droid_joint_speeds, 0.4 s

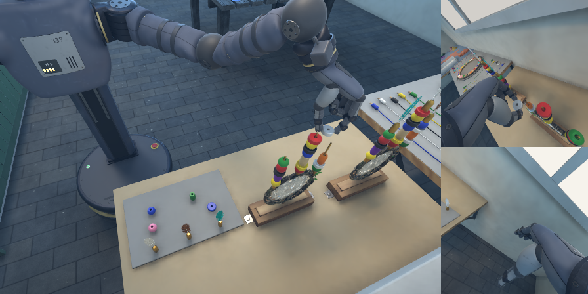R joints 99 51 -67 108 -107 95 -127, 540 -220 1035, 0 0 -100, 100 0 0, 96, tips 15 -12 123, 21 106 124, 4 106 125, -13 107 122, -28 104 102. L joints 83 37 -25 49 18 -92 44, 694 535 1017, 17 -11 -98, -54 -84 0, 11, tips 15 -28 124, 15 -65 126, 7 -44 66, -10 -42 59, -22 -41 53. Torso joints 549. Base. Camera 907 179 1362, -57 27 -77, 41 91 2

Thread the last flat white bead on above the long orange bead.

[0.00, 0.00, 0.00, 0.00, 0.00, 0.00, -0.01, 0.00, 0.000, 0.000, 0.000, 0.000, 0.000, 0.000, 0.000, 0.000, 0.000, 0.000, 0.000, 0.000, 0.000, 0.000, 0.000, 0.10, -0.10, -0.04, -0.23, -0.05, 0.12, -0.01, 1.00, 0.000, 0.000, 0.000, 0.000, 0.000, 0.000, 0.000, 0.000, 0.000, 0.000, 0.000, 0.000, 0.000, 0.000, 0.000, 0.000, 0.000, 0.000, 0.000]
